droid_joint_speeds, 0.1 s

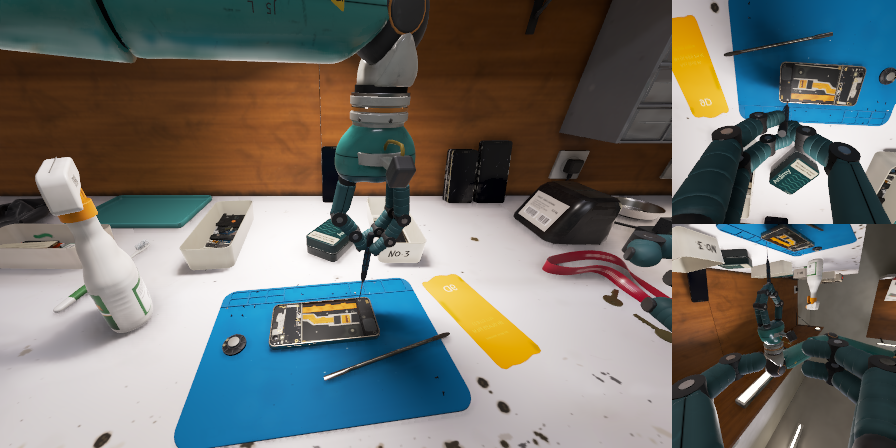R joints -15 49 3 120 -40 44 -5, 338 -223 932, 50 87 0, -87 50 -1, 33, tips 0 -26 130, 12 25 131, -12 24 131. L joints 88 20 -69 75 -104 90 168, 483 -47 868, 1 1 -100, -11 99 0, 0, tips 0 9 145, 12 -7 147, -12 3 143. Torso joints 470. Base. Head -1 29. Camera 199 -1 1047, 88 -1 -48, -1 -100 0

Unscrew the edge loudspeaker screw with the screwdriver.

[0.01, 0.00, 0.00, -0.01, 0.00, 0.00, 0.00, 0.73, 0.000, 0.000, 0.000, 0.000, 0.000, 0.000, 0.000, 0.000, 0.000, 0.06, 0.02, -0.10, -0.05, 0.17, -0.08, -2.06, 1.00, 0.000, 0.000, 0.000, 0.000, 0.000, 0.000, 0.000, 0.000, 0.000, 0.000, 0.000, 0.000, 0.00, 0.00, 0.00]
